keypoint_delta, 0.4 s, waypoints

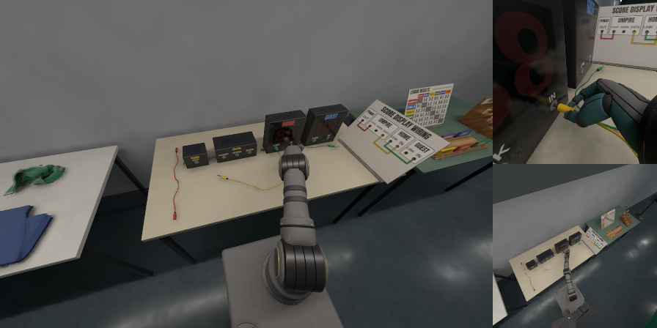R 292 709 744, -21 71 67, 95 0 30, 0, tips 13 31 104, 16 50 105, 6 37 57. Base. Head -14 49. Camera 758, 0 76 66, 100 0 0

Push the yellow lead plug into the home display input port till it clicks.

R495500509504500502496500499t504526487i502473487m500500496 B500500500 E505499
